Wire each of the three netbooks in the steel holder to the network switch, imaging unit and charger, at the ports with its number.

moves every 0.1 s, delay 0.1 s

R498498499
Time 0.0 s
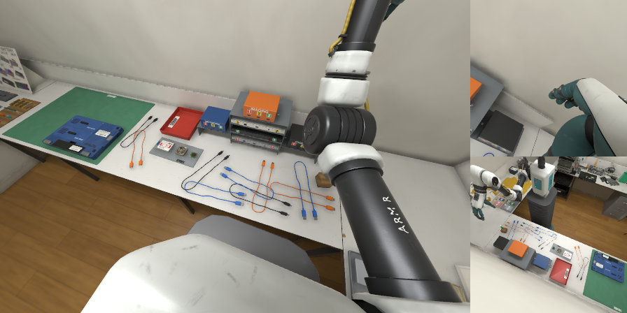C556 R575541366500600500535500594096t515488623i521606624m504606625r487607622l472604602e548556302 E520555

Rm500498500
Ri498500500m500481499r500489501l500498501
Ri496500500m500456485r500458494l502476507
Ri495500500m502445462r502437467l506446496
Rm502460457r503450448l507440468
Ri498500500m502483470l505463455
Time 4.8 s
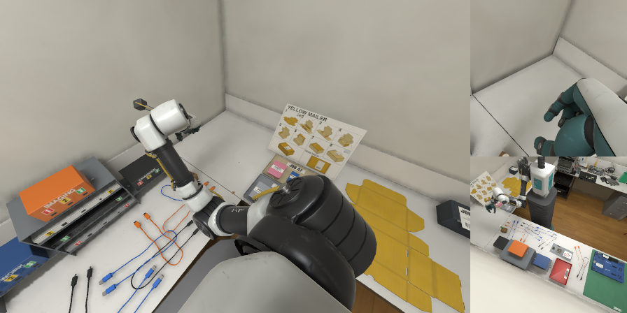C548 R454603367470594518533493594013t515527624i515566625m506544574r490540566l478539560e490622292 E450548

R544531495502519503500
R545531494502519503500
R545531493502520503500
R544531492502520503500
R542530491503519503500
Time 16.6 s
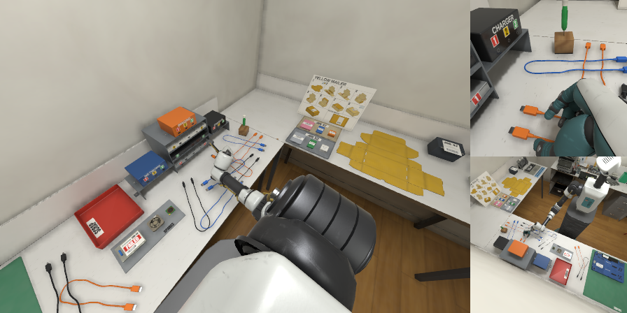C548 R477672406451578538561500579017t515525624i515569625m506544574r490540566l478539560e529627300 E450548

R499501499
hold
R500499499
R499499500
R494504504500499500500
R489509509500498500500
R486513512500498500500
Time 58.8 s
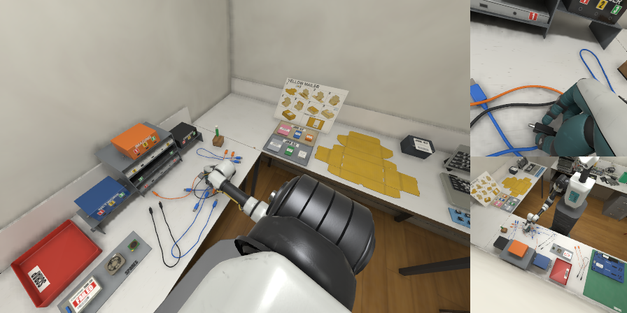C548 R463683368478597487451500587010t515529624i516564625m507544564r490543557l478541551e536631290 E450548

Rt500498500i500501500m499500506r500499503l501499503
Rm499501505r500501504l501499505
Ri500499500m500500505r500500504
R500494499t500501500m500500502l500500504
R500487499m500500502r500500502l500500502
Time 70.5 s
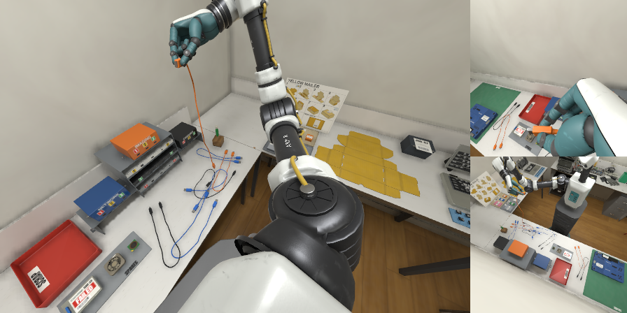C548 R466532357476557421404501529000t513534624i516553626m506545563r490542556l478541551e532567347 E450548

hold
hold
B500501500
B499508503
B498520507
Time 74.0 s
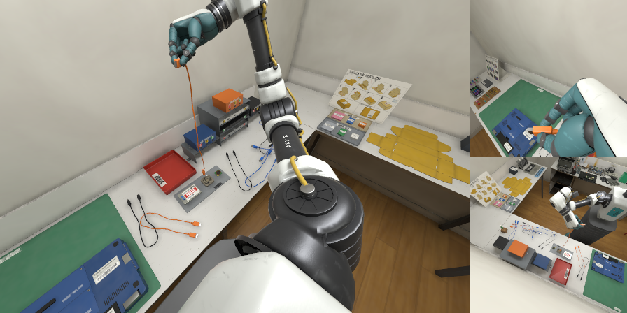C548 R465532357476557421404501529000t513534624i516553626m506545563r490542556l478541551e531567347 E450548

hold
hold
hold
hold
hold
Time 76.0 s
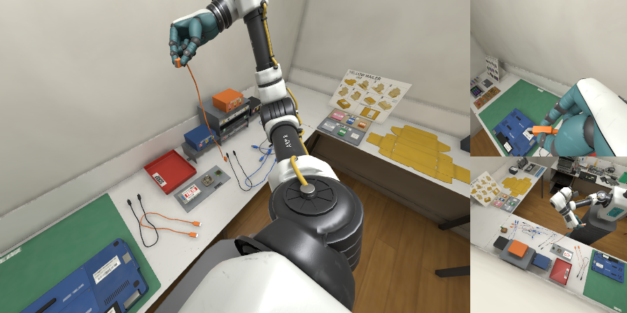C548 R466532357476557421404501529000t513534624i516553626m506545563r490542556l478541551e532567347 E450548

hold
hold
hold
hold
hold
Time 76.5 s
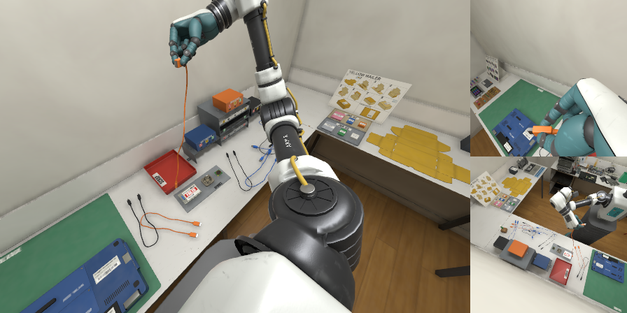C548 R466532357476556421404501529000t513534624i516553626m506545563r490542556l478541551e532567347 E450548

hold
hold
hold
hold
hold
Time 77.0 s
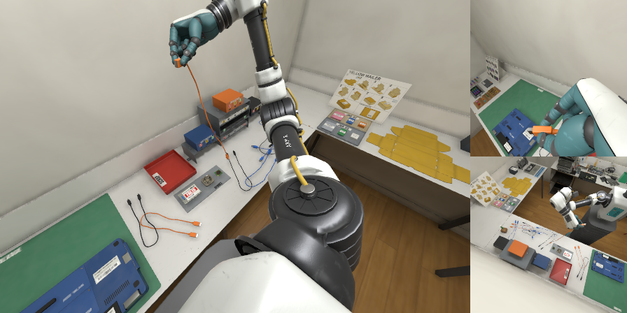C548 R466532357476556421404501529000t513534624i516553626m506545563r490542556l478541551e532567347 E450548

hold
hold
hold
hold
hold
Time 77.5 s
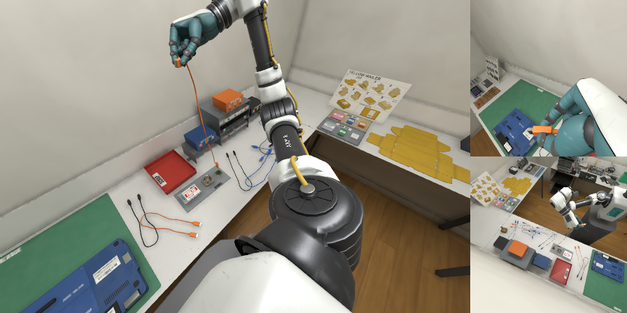C548 R466532357476557421404501529000t513534624i516553626m506545563r490542556l478541551e532567347 E450548

hold
hold
hold
hold
hold
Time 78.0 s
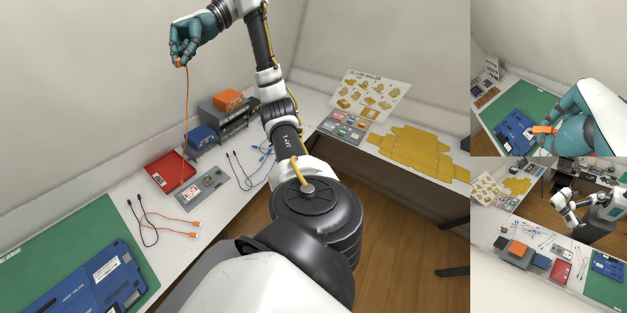C548 R466532357476556421404501529000t513534624i516553626m506545563r490542556l478541551e532567347 E450548

hold
hold
hold
hold
hold
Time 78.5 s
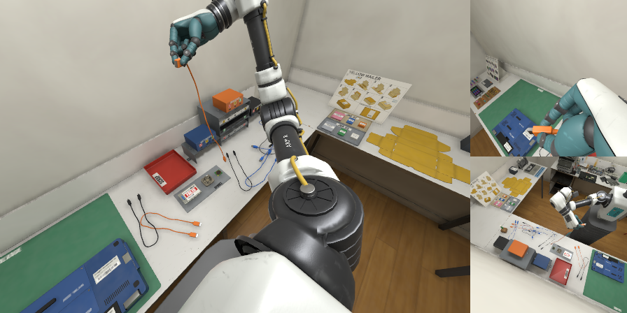C548 R466532357476556421404501529000t513534624i516553626m506545563r490542556l478541551e532567347 E450548

hold
hold
hold
hold
hold
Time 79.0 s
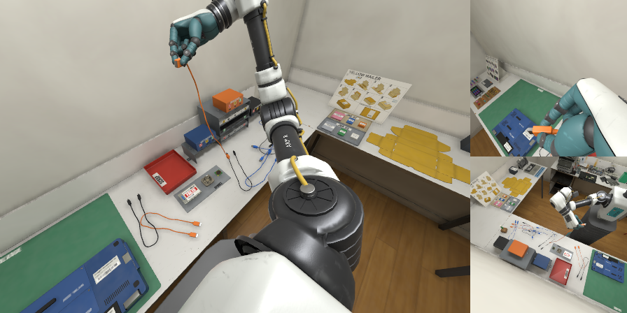C548 R466532357476557421404501529000t513534624i516553626m506545563r490542556l478541551e532567347 E450548

hold
hold
hold
hold
hold
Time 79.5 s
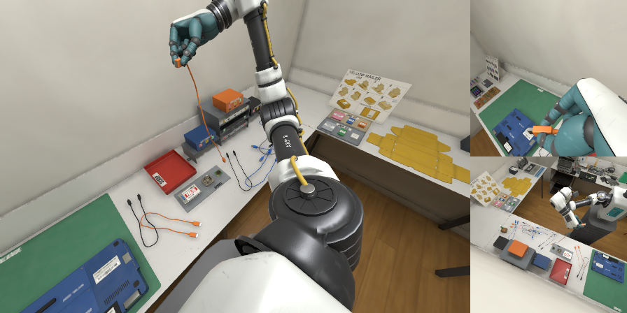C548 R466532357476556421404501529000t513534624i516553626m506545563r490542556l478541551e532567347 E450548

hold
R497500486500499499500
R493502474500498498500
R492504467500498498500
R492503467500498498500
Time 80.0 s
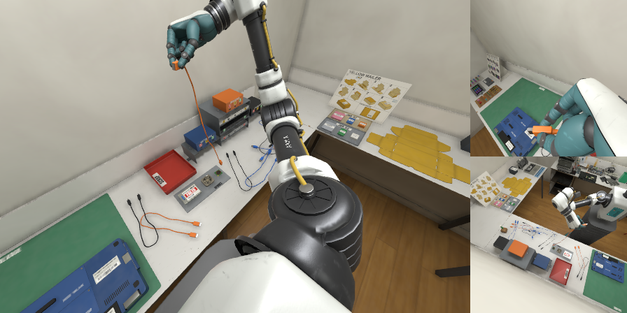C548 R464532352478557421404502528000t513534624i516553626m506545563r490542556l478541551e532568347 E450548

R492502467500497498500
R492502468500497498500
R491501468500498498500
R492501468500498498500
R492501468500498499500
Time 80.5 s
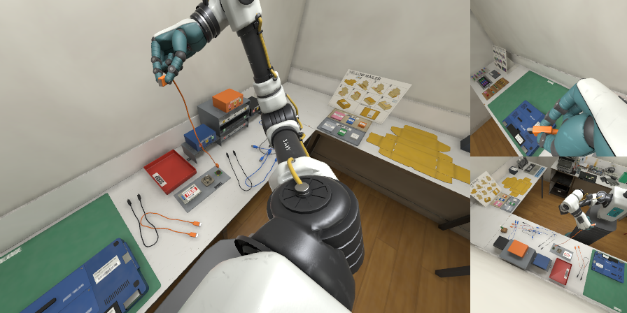C548 R461534336484557420403506524000t513534624i516553626m506545563r490542556l478541551e533572346 E450548

R492502468500498499500
R493503469500498499500
R493505469500498498500
R494509470500498498500
R495513473500498498500
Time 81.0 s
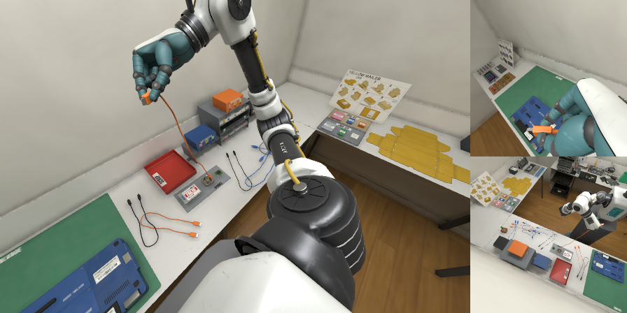C548 R457537321488558419403508521000t513534624i516553626m506545563r490542556l478541551e530575345 E450548

R498515479500498498500
R500516486
R502517492500499498500
R503518496501499498500
R503518499501499498500
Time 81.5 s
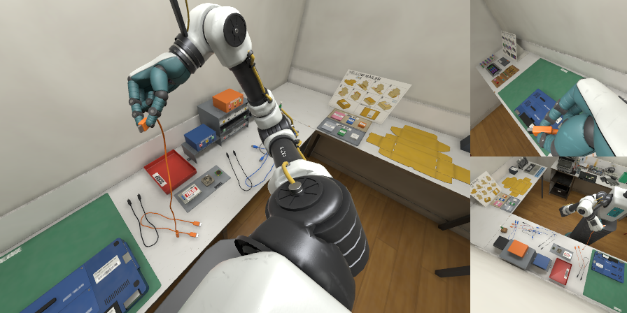C548 R457545312492558419402512518000t513534624i516553626m506545563r490542556l478541551e533580344 E450548

R503518501501499498500
R504517503501499498500
R504517504501499498500
R504517504501499497500
R503516504
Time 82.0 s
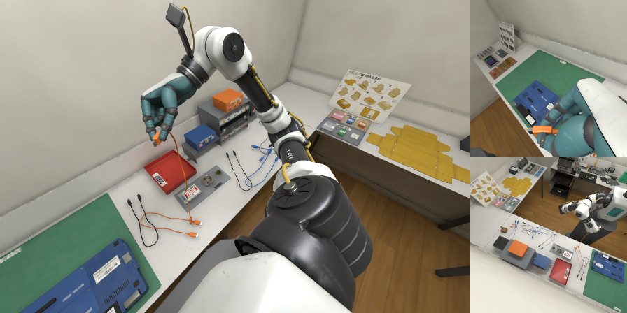C548 R459555314496559419402515516000t513534624i516553626m506545563r490542556l478541551e541581342 E450548

R502510503
hold
hold
hold
hold
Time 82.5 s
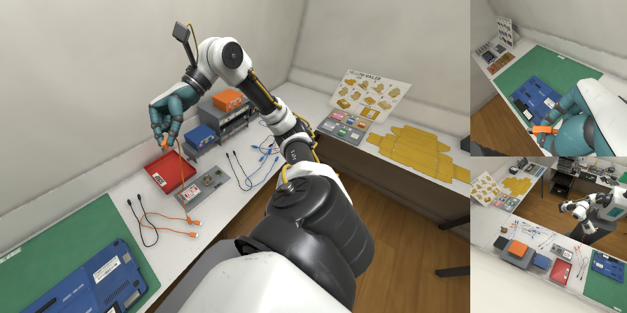C548 R460560315497559420403517516000t513534624i516553626m506545563r490542556l478541551e545581341 E450548

hold
hold
R498499499
hold
hold
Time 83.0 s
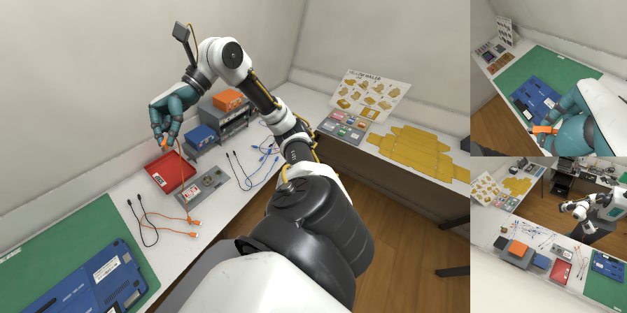C548 R460560315497560420403517516000t513534624i516553626m506545563r490542556l478541551e545581341 E450548

R499498498
hold
hold
hold
R503502503499499499500t504526490
R509507508498497497500
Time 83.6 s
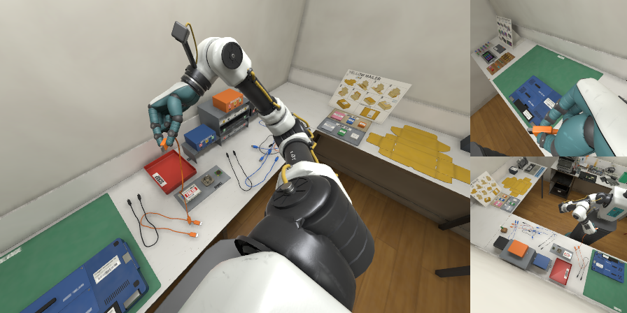C548 R460560315497559420403517516000t513534624i516553626m506545563r490542556l478541551e545582341 E450548

R518515515497495495500t504525491i505475488
R524521520496493494500
R527525523496493494500
R526526523496493495500t505524491i505476489
R525527523496494495500
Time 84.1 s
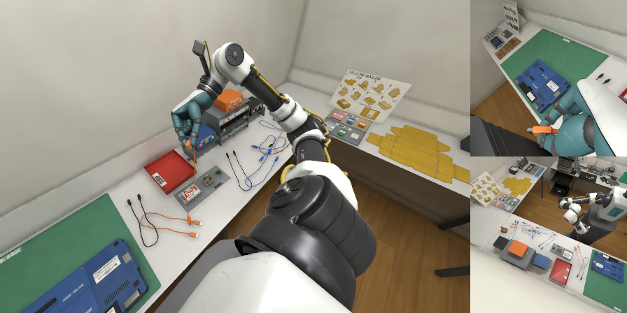C548 R471570324510554416403526505000t513534624i516553626m506545563r490542556l478541551e555577339 E450548

R525527523496494496500
R524527523497495496500
R524529523498496497500
R523530523498497497500
R523530523498498497500t505523491
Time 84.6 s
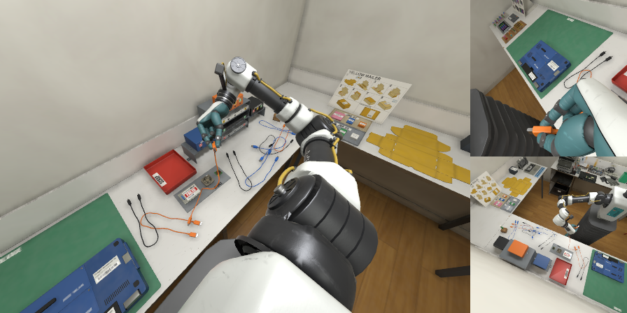C548 R484585337520547414405532495000t513534624i516553626m506545563r490542556l478541551e561576337 E450548

R523530522
R523531521499500499500t504523491
R523532519500502499500
R522533517500503499500
R522535514501503499500
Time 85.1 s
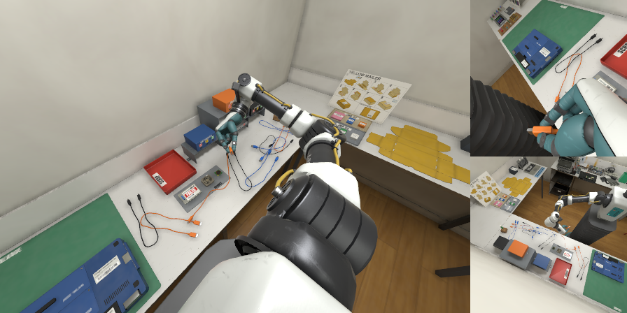C548 R496601348521544413406534495000t513534624i516553626m506545563r490542556l478541551e563578334 E450548

R520538510501503499500
R517540502501503499500
R513540495501504499500
R508541488502504499500
R503539483502504499500
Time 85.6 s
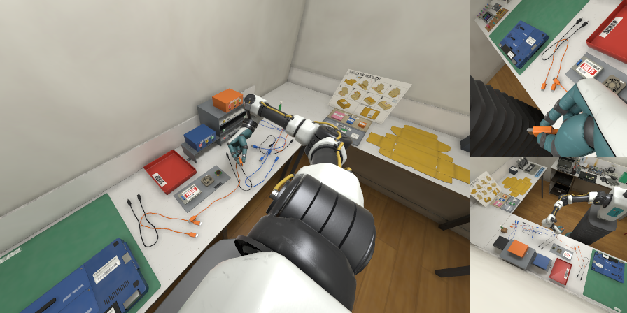C548 R505622350516544412407535501000t513534624i516553626m506545563r490542556l478541551e567580331 E450548

R498538478503505499500
R493537476504506499500
R488534475506508499500
R484533475507509500500
R482531475508510501500t505524491
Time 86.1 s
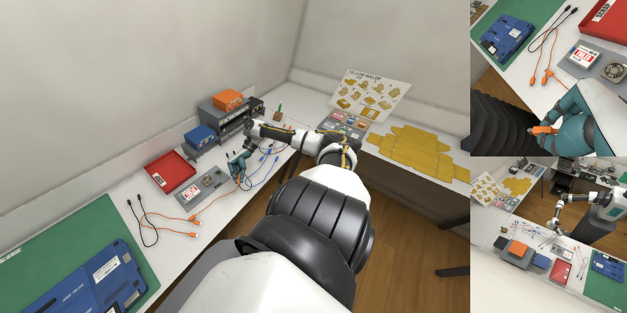C548 R502642339507550414408536513000t513534624i516553626m506545563r490542556l478541551e573582326 E450548

R479530475509510502500
R478529475510511503500
R478529475510512504500
R479528476510512504500
R480527478510512504500
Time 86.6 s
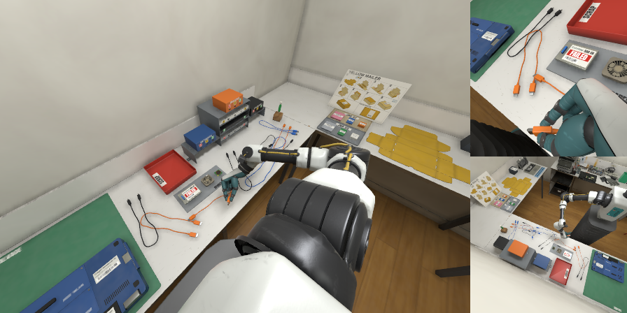C548 R491658328489562423411528535000t513534624i516553626m506545563r490542556l478541551e579586319 E450548

R480525481510512505500
R482523484510512505500
R483520486510512505500
R483519487510512505500
R483518486510512504500
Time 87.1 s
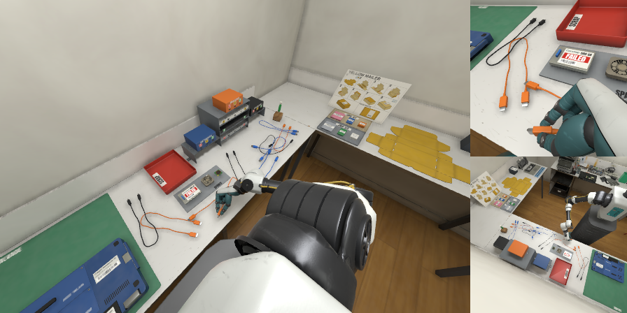C548 R482671320469572439419513557000t513534624i516553626m506545563r490542556l478541551e580604298 E450548

R483517486509512504500
R486513488508509503500
R490511492506507502500
R494510496
R497511498
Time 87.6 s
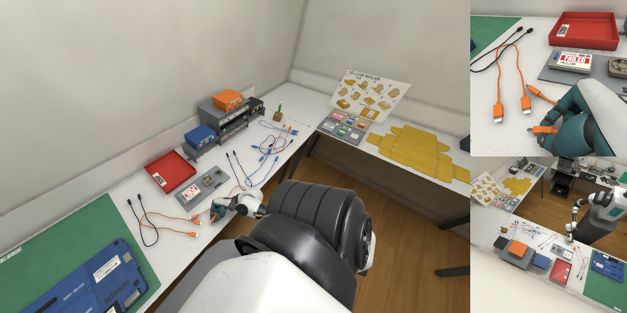C548 R475680315455577455429500571000t513534624i516553626m506545563r490542556l478541551e573619271 E450548

R498508500501500500500
R499506500
hold
hold
R499500500
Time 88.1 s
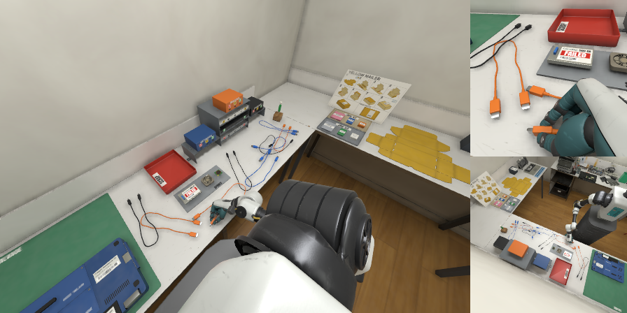C548 R474682315455578456429500571000t513534624i516553626m506545563r490542556l478541551e571620270 E450548

hold
hold
hold
Rt502513496i502487495
Rt499500500i500499500
Rt500498500i500502500
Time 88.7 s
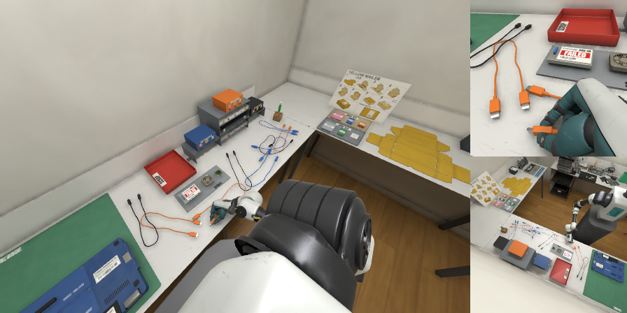C548 R475682315455578456429500571000t513534624i516553626m506545563r490542556l478541551e571620270 E450548

Rt500496500i500503500
Rt501491499i499513499m500499503r500499502l500499501
Rt502487499i498524499m500499507r500497503l501497503
Rt501492500i498518499m500497505r500499506l501498505
Rt501499500i500505499m500498504r500499504
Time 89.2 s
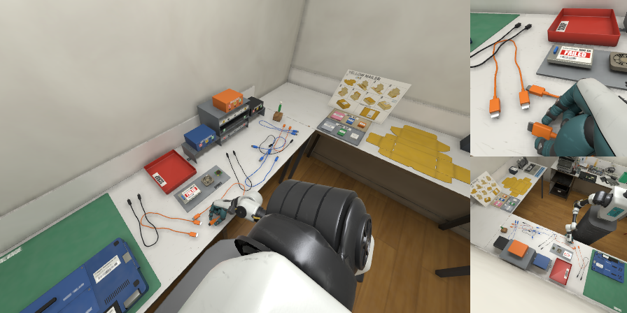C548 R475683315455578456429500571015t514524624i515565626m506544566r490541558l478540552e571621270 E450548

Rt500503500m500500505r500500503l500500502
Ri500496500r500500502l500500502
Ri500498500r500500502
Rr500500502
R498495500m500500501r500500502l501500502
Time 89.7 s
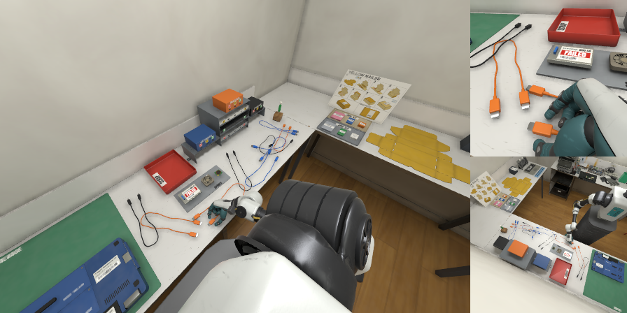C548 R475683315455578456429500571018t515524624i515570625m506543573r490540564l478539557e571621270 E450548

R498488500r500500502
R498479505499501499500t500501500i500497500
R497473514498502497500t501509499i501490498m500500499r500500499l500500499
R494470526498506495500t500503500i500497500m500501500r500500501l500500501
R490469535497511492500t501510498i501490498m500500498r500500499l500500499
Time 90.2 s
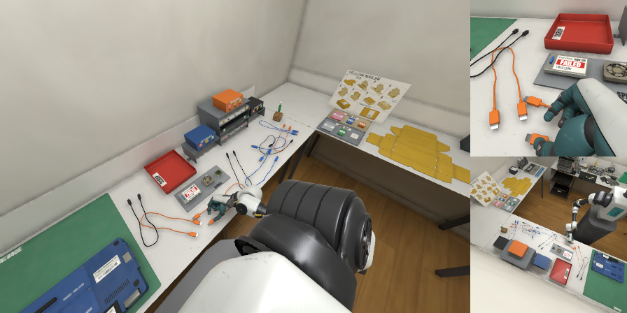C548 R474674319456578455431503572010t515528624i516564625m507543573r490540565l479539559e573618274 E450548

R488473539496515491500t500498501i499503501m500500501r500500501l500500501
R489478537497517491500i499504501
R492485533498519493500i499506501
R494488530498519494500
R497492529499519495500
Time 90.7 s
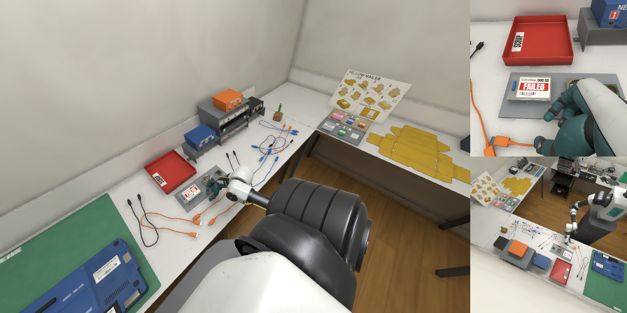C548 R470663337456582463455515588012t515527625i515566625m507543574r490540566l478539560e568621283 E450548

R498494528500520495500
R500497526500520496500
R501498526501520497500
R502500526502520497500
R502501527502520497500
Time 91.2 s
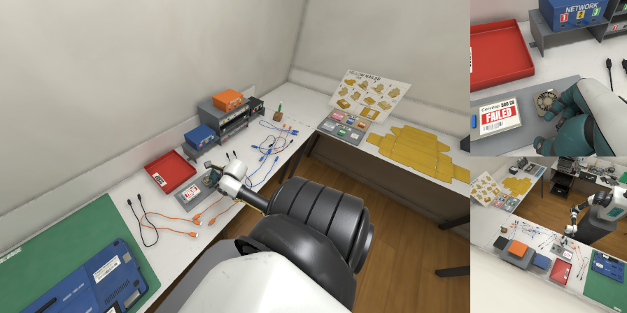C548 R470661353451585479489517598013t515527625i515566625m507543574r490540566l478539560e558626284 E450548

R504502527503520497500
R505503528504520497500
R505504528505519498500
R505504529505519498500
R506504529505519498500
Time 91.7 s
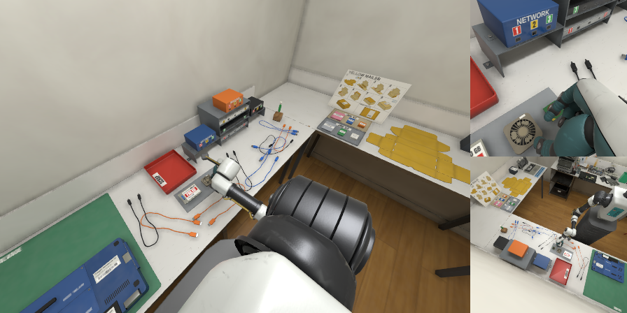C548 R473664368451587502523511597013t515527625i515566625m507543574r490540566l478539560e547630284 E450548

R507504530506519498500
R507503530506519498500
R508502530507520498500
R508501529507520499500
R509501528506519500500
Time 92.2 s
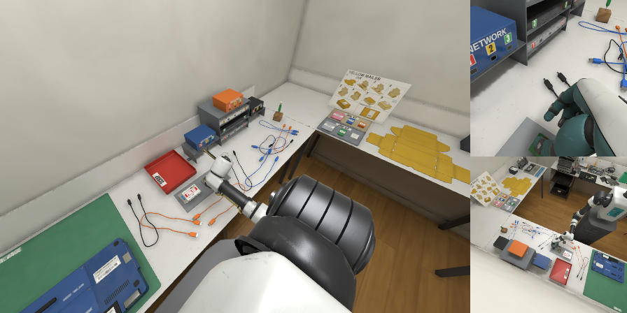C548 R478666386460587528558500582013t515527625i515566625m507543574r490540566l478539560e534631289 E450548

R510500526505519501500
R512500524505520502500
R512500521505520502500
R513501519505520503500
R513503515505519503500
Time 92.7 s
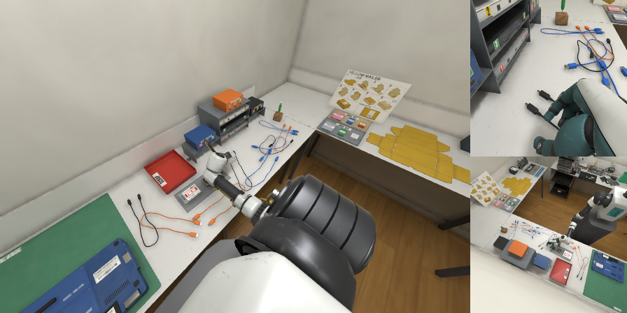C548 R484667398469583546580497560013t515527625i515566625m507543574r490540566l478539560e527630295 E450548

R514506513504519504500
R512508509503517504500
R510508507503514503500
R507510504502510502500
R504512502501507501500
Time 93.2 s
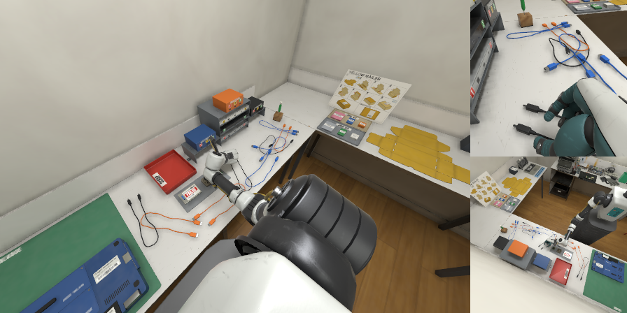C548 R490671405479578559594499534013t515527625i515566625m507543574r490540566l478539560e520627300 E450548

R501509500500504501500
R500504499
hold
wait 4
R501498500
hold
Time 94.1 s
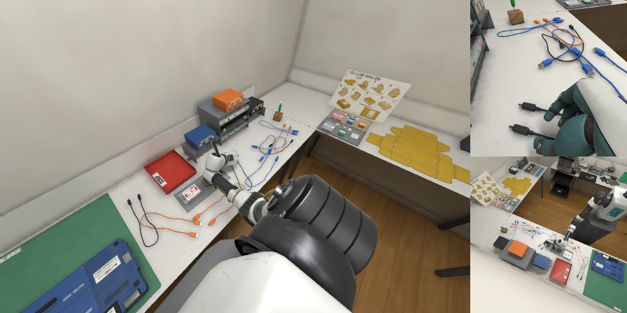C548 R491674405481578560596500530013t515527625i515566625m507543574r490540566l478539560e518627302 E450548

hold
R500498499
hold
R499499500
R498503506
R496508513500499500500
R495511518
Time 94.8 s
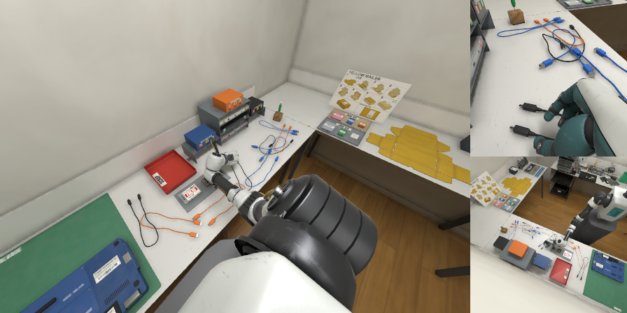C548 R491675407481578560596500530013t515527625i515566625m507543574r490540566l478539560e517626303 E450548

R495512518
R496511514
R497510509
R498507505
R499505501
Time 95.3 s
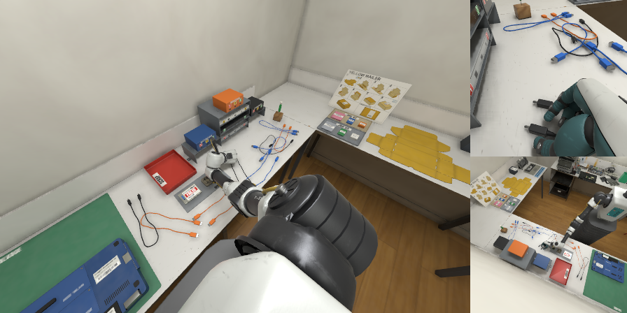C548 R489682414481578560595500530013t515527625i515566625m507543574r490540566l478539560e508620310 E450548

R500502499
hold
hold
Rt499506500i500495500
hold
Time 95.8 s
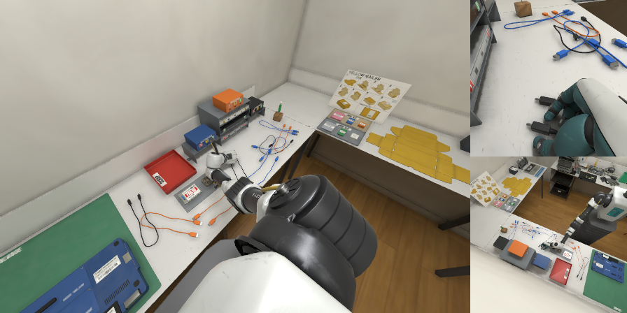C548 R489683416481578560595500530013t516527625i515566625m507543574r490540566l478539560e506619312 E450548

Rt499506500i500495500
Rt499506500i501495500
Rt499506500i501495500
Rt499506499i501494500
Rt499503499i500498500
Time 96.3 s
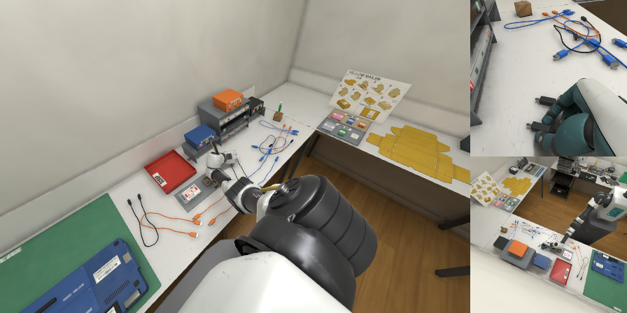C548 R489683416480578560595501530002t517535625i516559626m507543574r490540566l478539560e506619312 E450548

Rt499508497i501493497m500500499r500500499l500500499
Rt500513495i502489495m500500497r500500497l501500497
Rt500516494i502486494
R500498499t500515495i502486495m500500497r500500497l501501497
R500495499t499510497i501490497m500500497r500500497l501501497
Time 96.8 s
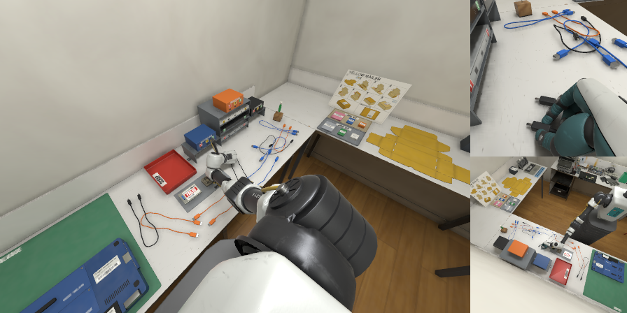C548 R489683415481578560595500530000t517537624i516558625m507543572r490540563l479539557e506619312 E450548

R500493499t499508498i501492498m500500497r500500497
Rt500506498i501494498m500500497r500500497l500500498
Rm500500497l500501498
R500497498m500500497r500501498
Rm500501498l500501499
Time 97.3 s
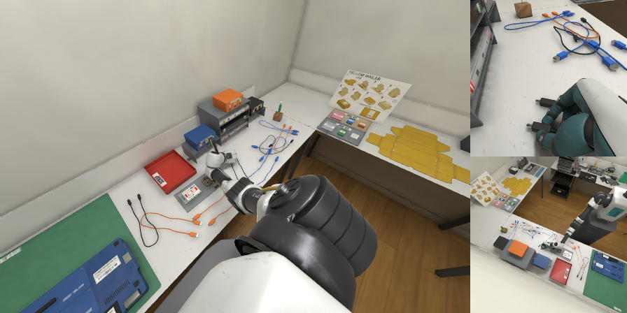C548 R489682415481578560595500530000t516536624i516559625m507544567r490540559l479540553e507619311 E450548

hold
Rt501508498i501492498r499501499
R502494497501500500500t501512496i502488496m500500499
R504487495503501500500m500500498r500501499l500501499
R509476491506502499500t501512496r500501498
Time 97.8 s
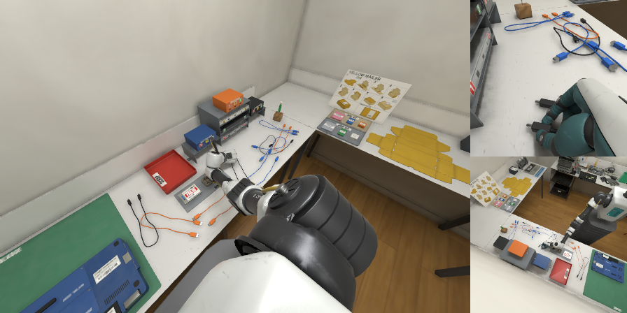C548 R489681415481578560595500530000t516536624i516558625m507545565r490542558l479541552e508620311 E450548

R513466488508503499500
R515461485508504499500t502513496i502486495m500500499r500501499l500500499
R515461485508504499500t502516495i503484494
R516461486508504499500t502519493i503481492
R516462487508504499500t502521492i503479491
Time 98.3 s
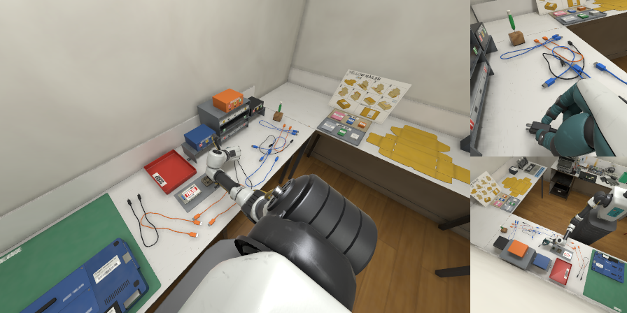C548 R496664409486569571597495524000t516537624i517558625m507545563r490543556l478542551e520626303 E450548

R516462487509504499500t502523490i503476489
R516462486509503499500t503526489i505474488
R516463487508503500500
R516462487508503500500
R516462489508503499500
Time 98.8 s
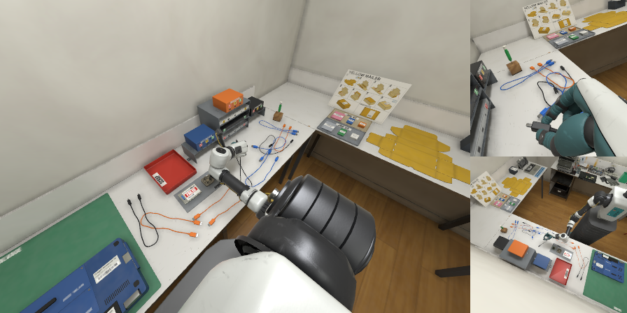C548 R504645403491559580598491518000t516537624i516558625m507545563r490543556l478542551e532628299 E450548

R516462489508503499500
R516462491508503499500
R516461491508503499500t502519493i503481492
R515461492508503498500t503520492i504479491
R515460493509503498500t502513496i503486495m500501499r500501499
